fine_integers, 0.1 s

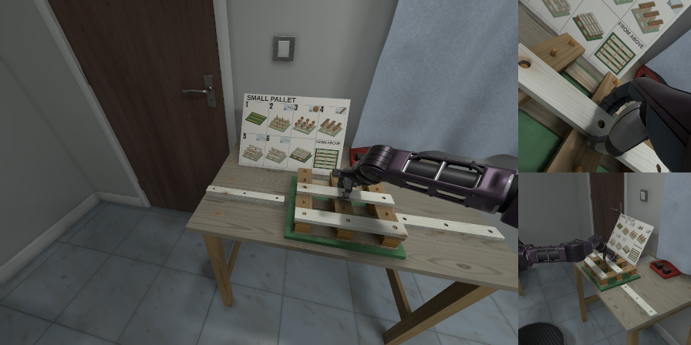R 573 -258 71, -1 3 -100, 98 -19 -1, 35, tips 12 15 104, 20 62 105, 5 63 105, -8 35 47, -18 35 43. Base. Camera 138 -2 488, 79 0 -62, 0 -100 0
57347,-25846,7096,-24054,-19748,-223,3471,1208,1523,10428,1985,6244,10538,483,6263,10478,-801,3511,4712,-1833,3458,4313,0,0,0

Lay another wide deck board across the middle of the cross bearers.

57342,-25852,6727,-24057,-19755,-221,2007,1371,3621,9928,1885,5078,10312,458,5343,10199,-805,3521,4687,-1809,3465,4324,-7,10,1
